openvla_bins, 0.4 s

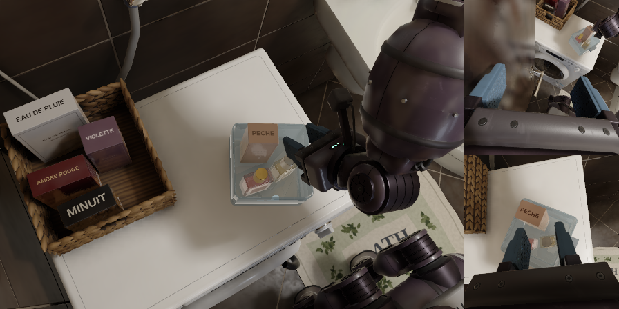R 117 -21 661, -46 -35 82, 84 -48 26, 38. L 308 379 236, -75 -30 59, 59 -71 38, 94. Camera 1643, 11 -31 -94

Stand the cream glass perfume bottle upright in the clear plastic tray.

128 127 124 128 128 129 241 128 128 128 128 128 128 255
